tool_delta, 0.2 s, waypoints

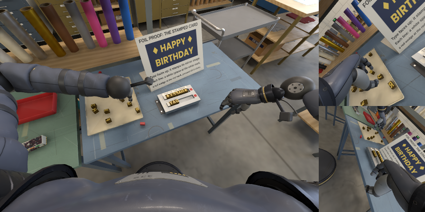R 312 478 271, -5 100 2, -93 -5 37, 21, tips 15 22 125, 15 72 126, 7 43 74, -10 40 66, -21 39 59. L -146 478 356, -1 100 4, 32 5 -95, 22, tips 15 -21 125, 15 -72 125, 6 -44 74, -10 -40 66, -22 -39 59. Base. Camera 600, 0 85 52, 100 0 0

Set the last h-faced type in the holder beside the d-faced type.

R500500500500500500501t500500500i500500500m500500500r500500500l500500500 L489498501500500507499t500500500i500500500m500500500r500500500l500500500 B500500500
